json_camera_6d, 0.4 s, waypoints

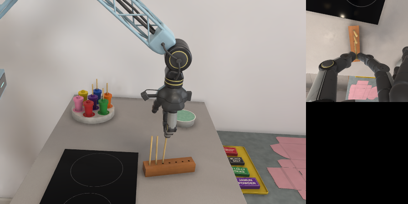R 50 97 979, -8 87 49, -13 -50 86, 1, tips 0 -15 176, 30 118 162, 0 10 178, -30 119 162. Camera 687, 7 -90 -43
{"arm": {"position": [0.050, 0.097, 0.979], "rotation": [-0.988, -0.009, -0.152, -0.127, -0.501, 0.856], "gripper": 0.001, "thumb": [0.000, -0.015, 0.176], "index": [0.030, 0.118, 0.162], "middle": [0.000, 0.010, 0.178], "ring": [-0.030, 0.119, 0.162]}}

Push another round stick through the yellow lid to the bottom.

{"arm": {"position": [0.005, 0.040, 1.013], "rotation": [-0.988, -0.010, -0.153, -0.127, -0.501, 0.856], "gripper": 0.000, "thumb": [0.000, -0.007, 0.173], "index": [0.030, 0.106, 0.171], "middle": [0.000, -0.001, 0.173], "ring": [-0.030, 0.106, 0.171]}}
